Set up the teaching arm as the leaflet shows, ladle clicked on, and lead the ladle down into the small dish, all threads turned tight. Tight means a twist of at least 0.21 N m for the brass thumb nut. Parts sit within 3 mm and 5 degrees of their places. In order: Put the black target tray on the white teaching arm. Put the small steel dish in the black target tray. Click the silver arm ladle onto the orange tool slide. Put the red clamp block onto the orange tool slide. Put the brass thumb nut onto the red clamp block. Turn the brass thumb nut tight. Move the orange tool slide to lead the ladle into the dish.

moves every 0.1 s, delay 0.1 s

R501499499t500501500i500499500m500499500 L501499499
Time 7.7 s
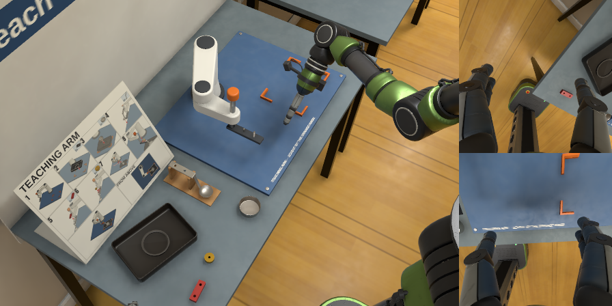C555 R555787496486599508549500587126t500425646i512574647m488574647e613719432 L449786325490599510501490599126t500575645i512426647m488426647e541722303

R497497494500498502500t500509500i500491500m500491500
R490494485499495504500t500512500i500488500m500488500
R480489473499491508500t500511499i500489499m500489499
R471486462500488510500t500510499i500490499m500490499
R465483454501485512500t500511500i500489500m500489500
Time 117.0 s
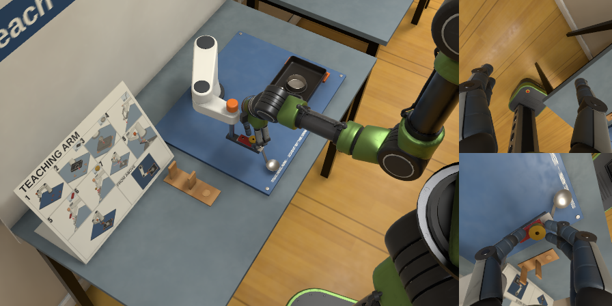C555 R521798472500600500551500414030t500476646i512523647m488523646e601724410 L439783301488599508481490598126t500575645i512426647m488426647e533719298

hold
hold
R501499500500501500500t500504500i500497500m500498500
R501499500500504499500t500505500i500495500m500496500
R501499499500518499500t500505500i500495500
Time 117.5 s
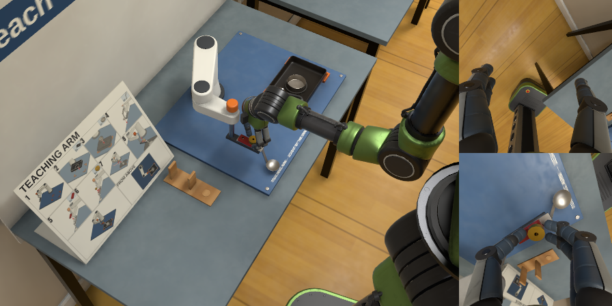C555 R521798472500600500551500414027t500478646i512521647m488522646e601724410 L439783301488599508481490598126t500575645i512426647m488426647e533719298

R501500499499534500500m500496500
R501500500500550500500t500503499m500499500
R501500500500560500500t500509497i500495498m500496499
R502499500501566499500t500515494i500491496m500492497
R501499500500568499500t500513495i500492497
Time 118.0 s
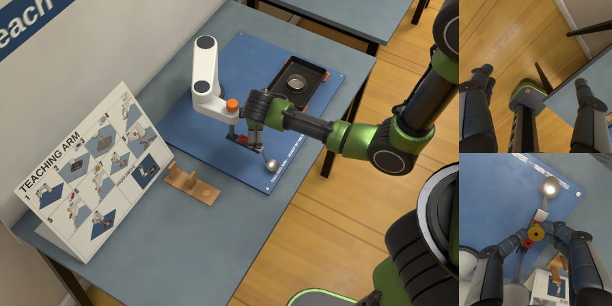C555 R521798472500600499492499400020t500480645i512517646m488518646e595724413 L439783301488599508481490598126t500575645i512426647m488426647e533719298

R501499500500568499500t500513495i500492497m500492497
R501498499500568499500t500513495i500491497m500491497
R501498499500568499500t500514495
R501498500500564499500i500490497
R501498500500545499500
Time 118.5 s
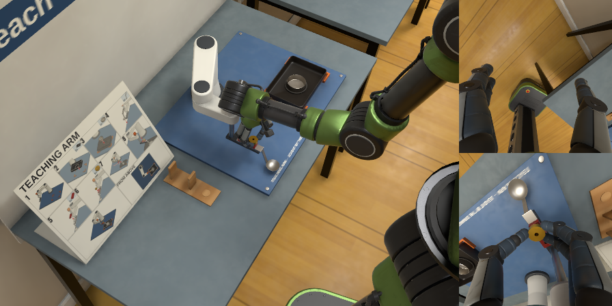C555 R522798472500600500411500455018t500482645i512517646m488518646e580721421 L439783301488599508481490598126t500575645i512426647m488426647e533719298

hold
hold
R501498501499502500500t500510497i500492498m500493498
Rt500508497i500494498m500494498
Rt500507498
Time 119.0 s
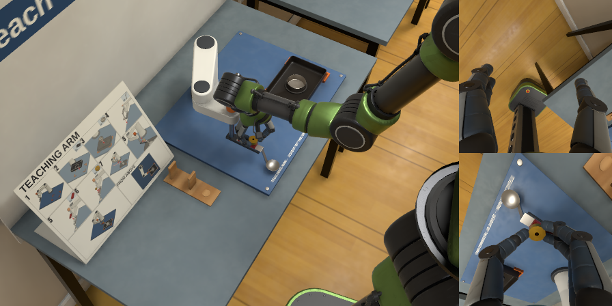C555 R522798472501600500401501484019t500482645i512517646m488518646e575719425 L439783301488599508481490598126t500575645i512426647m488426647e533719298

R501499500t500505499i500495499m500496499
R501499500500497501500t500502500i500498500m500498500
R501499500500492501500t500500499i500501500m500501500
R501499500500475501500t500498500i500502500m500502500
R501500501500456500500t500497500i500503500m500503500
R501500500500443500500t500497500i500503500m500503500
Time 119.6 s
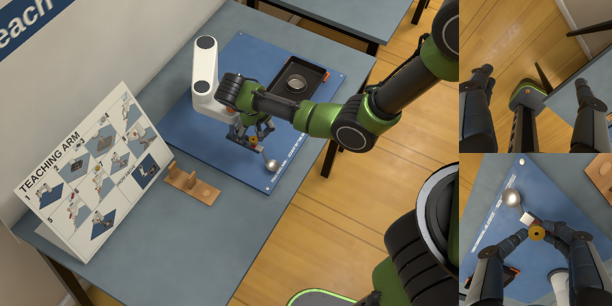C555 R522798472500600499404500473022t500480645i512519647m488520646e577720424 L439783301488599508481490598126t500575645i512426647m488426647e533719298

R501499500501438500500m500501500
R501499500501437500500i500502500
R501499500501436501500t500499500m500501500
R501500500501436501500t500499500
R501500500500437501500t500499500
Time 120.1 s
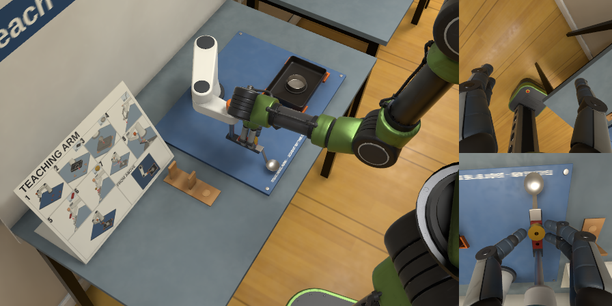C555 R521798472501600499461499408028t500477645i512522647m488522646e589723416 L439783301488599508481490598126t500575645i512426647m488426647e533719298

R501500500500438501500
R500499500501441502500
R500499500501458502500
R500499501501478502500
hold
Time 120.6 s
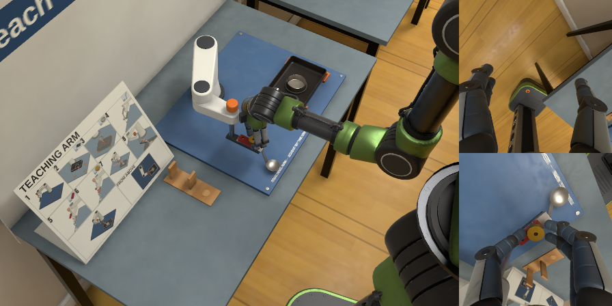C555 R521798472501600500546499411030t500476645i512523647m488523646e600724410 L439783301488599508481490598126t500575645i512426647m488426647e533719298

R501500500500498501500
hold
hold
R502499500500501500500t500503500i500496500m500497500
R502500500500505500500t500505500i500494500m500496500
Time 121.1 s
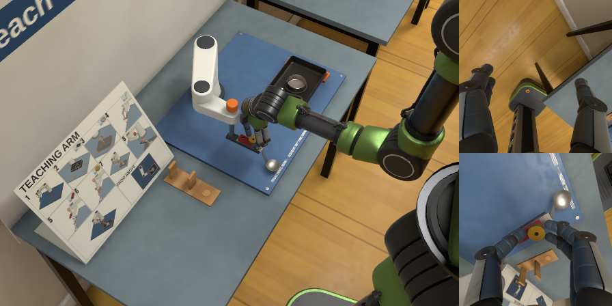C555 R521798472500600500552500415029t500476645i512523647m488523646e601724410 L439783301488599508481490598126t500575645i512426647m488426647e533719298

R502500499500518500500t500505500i500495500m500496500
R501500499499534500500t500503499i500497499m500498500
R501500499499550500500t500510496i500493497m500493498
R501500500500561500500t500517493i500488495m500488496
R502499500501566499500
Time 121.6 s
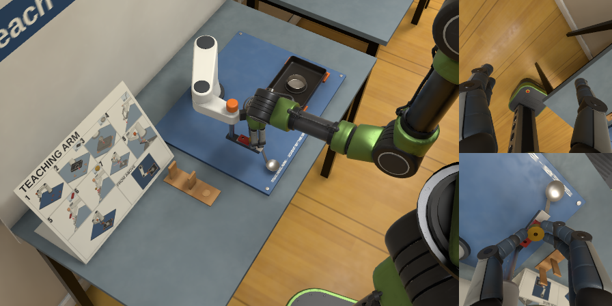C555 R521798472500600499512499401019t500480645i512516646m488517646e598724411 L439783301488599508481490598126t500575645i512426647m488426647e533719298

R502499500501568499500t500516494i500489496
R502499500500569499500
R501499500500569499500t500512496i500491497m500492497
R501498500500568499500t500510497i500492498m500493498
R501498500500564499500t500512496i500491497m500492497
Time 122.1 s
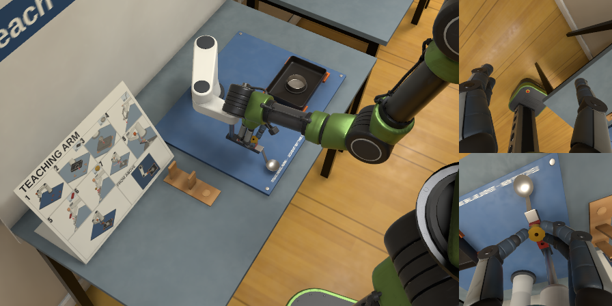C555 R522798472499600500421499438018t500481645i512516646m488517646e583722419 L439783301488599508481490598126t500575645i512426647m488426647e533719298

R502498500499545499500t500513495i500490497m500490497
R502499500499524499500i500489496
hold
Rt500512496i500490497m500490497
Rt500509497i500492497m500492497
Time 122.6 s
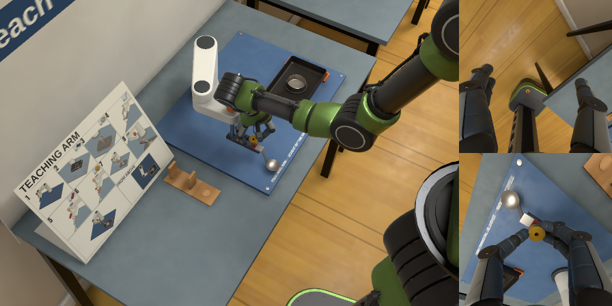C555 R522798472500600500401500484018t500482645i512517646m488518646e576719425 L439783301488599508481490598126t500575645i512426647m488426647e533719298

Rt500505498i500495498m500495498
R501499500500497500500t500502499i500498499m500498499
R501499500500492500500t500499500i500501500m500501500
R501499500500475501500t500498500i500502500m500502500
R501499500500456501500t500497500i500503500m500503500
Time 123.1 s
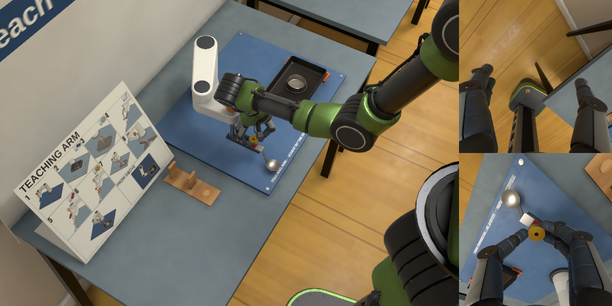C555 R522798472500600500402500478021t500480645i512518646m488519646e576719425 L439783301488599508481490598126t500575645i512426647m488426647e533719298

R501499500500443500500
R500499500501438500500
R500499501501437500500i500502500m500501500
R501500500501436501500t500499500i500502500m500501500
R501499500501436501500i500502500
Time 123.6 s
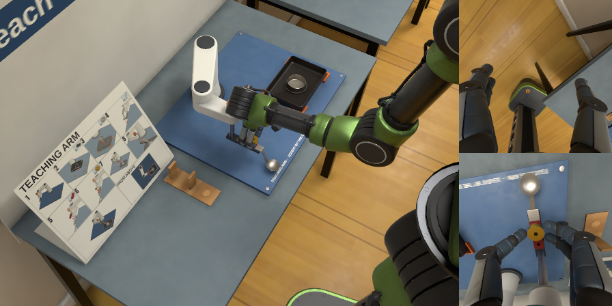C555 R522798472501600499452499412027t500477645i512521646m488522646e586723418 L439783301488599508481490598126t500575645i512426647m488426647e533719298

R501500500500437501500m500501500
R500499500500438501500t500499500
R500499501501441502500
R500499501501458502500
R501499501501478502500
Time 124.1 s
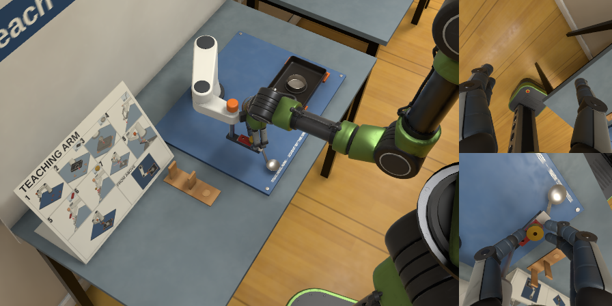C555 R521798472501600499541499409029t500476645i512523646m488523646e599724411 L439783301488599508481490598126t500575645i512426647m488426647e533719298

hold
R501500500500498501500
hold
hold
R501500499500501500500t500502500i500497500m500498500
R500500499500505500500t500504500i500496500m500496500
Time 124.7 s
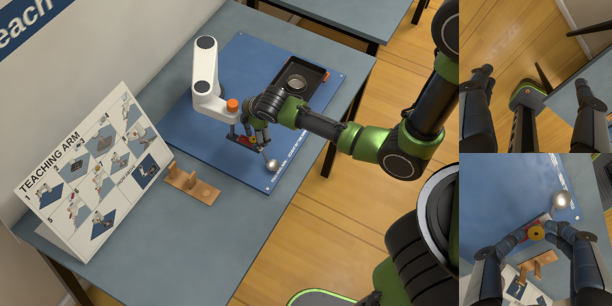C555 R521798472500600500552500415030t500476645i512523646m488523646e601724410 L439783301488599508481490598126t500575645i512426647m488426647e533719298

R501500499500518500500i500496500
R501500500500534500500t500504500i500497500m500496500
R501500500500550500500t500502500m500499500
R501499500500561500500t500511496i500493498m500493498
R501499500500566500500t500519492i500487495m500487495
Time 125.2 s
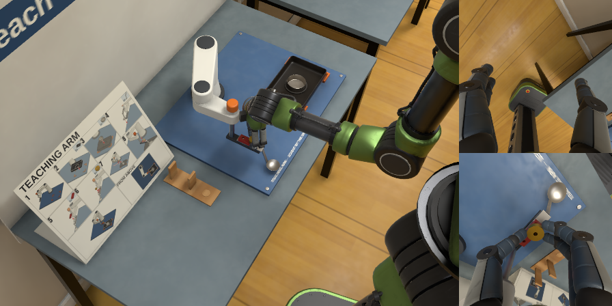C555 R521798472500600499521499402022t500479645i512518646m488518646e598724411 L439783301488599508481490598126t500575645i512426647m488426647e533719298

R501499500500568500500
R502499500500569499500t500519492i500487495m500488495
R501498499500569499500t500518493m500488496
R501498499499568499500
R501498499499564499500
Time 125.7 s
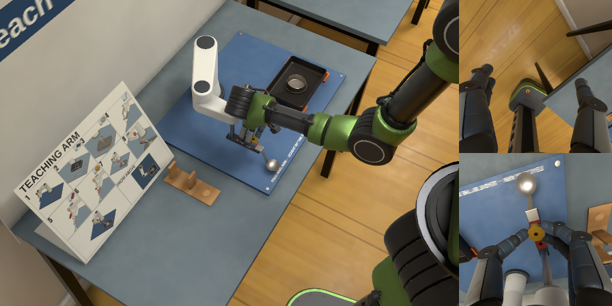C555 R522798472499600500428499431018t500481644i512516645m488516645e583722419 L439783301488599508481490598126t500575645i512426647m488426647e533719298

R502498500499545499500
hold
R502498500500508499500t500516494
hold
Rt500515494
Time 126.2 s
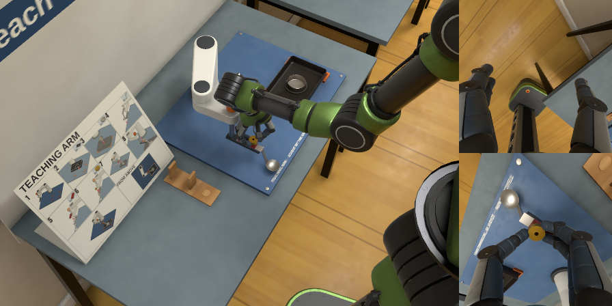C555 R522798472500600500401500484018t500482644i512517646m488517646e576719425 L438783301488599508481490598126t500575645i512426647m488426647e533719298

Ri500488496m500488496
R501498500500499500500t500511496i500491497m500491497
R501498500500497500500t500504499i500497499m500497499
R501499499500492500500t500499500i500501500m500501500
R501499500500475501500t500498500i500502500m500502500
R501499500500456501500t500497500i500502500m500503500
